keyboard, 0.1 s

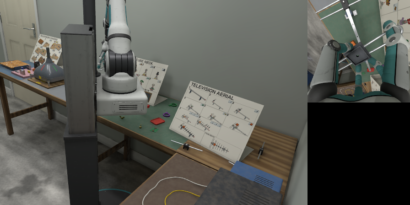R -253 406 1494, 0 100 0, 95 0 -32, 55, tips 0 -37 147, 89 -29 145, 21 28 146, -21 28 146, -89 -29 145. Base. Camera 676, 3 40 92, 100 -7 0

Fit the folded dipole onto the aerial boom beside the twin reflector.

> a16 f13 w10 e2 x15
